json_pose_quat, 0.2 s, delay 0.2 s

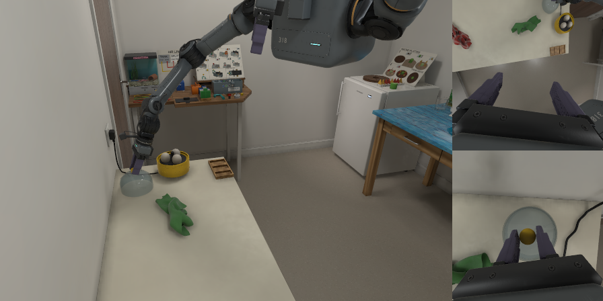R 523 -468 94, 41 -7 -91, -18 -98 0, 34. L 320 41 643, 1 -23 -97, -68 -71 16, 94. Base. Camera 927 675 760, -55 -70 -45, -78 62 -1
{"right": {"position": [0.523, -0.468, 0.094], "rotation": [0.018, 0.973, -0.088, 0.214], "gripper": 0.034}, "left": {"position": [0.320, 0.041, 0.643], "rotation": [0.108, 0.925, -0.362, 0.048], "gripper": 0.094}, "base": [0.000, 0.000, 0.000]}

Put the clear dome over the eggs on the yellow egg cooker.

{"right": {"position": [0.523, -0.468, 0.098], "gripper": 0.000}}
